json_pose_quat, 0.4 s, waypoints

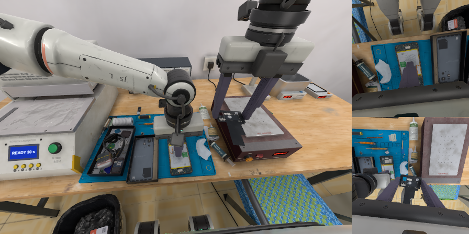R 359 -170 205, 0 0 -100, -15 -99 0, 70. L 352 -33 28, -3 -1 -100, -2 100 -1, 0. Base. Head -5 46. Camera 150 -7 418, 70 -6 -72, -9 -100 0
{"right": {"position": [0.359, -0.170, 0.205], "rotation": [0.001, 0.997, -0.073, 0.001], "gripper": 0.070}, "left": {"position": [0.352, -0.033, 0.028], "rotation": [0.016, 0.009, -1.000, 0.004], "gripper": 0.000}, "base": [0.000, 0.000, 0.000], "head": [-0.086, 0.799]}

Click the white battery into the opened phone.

{"right": {"position": [0.360, -0.169, 0.205], "rotation": [0.001, 0.997, -0.071, 0.000], "gripper": 0.067}, "left": {"position": [0.352, -0.033, 0.020], "rotation": [0.018, 0.009, -1.000, 0.003]}}
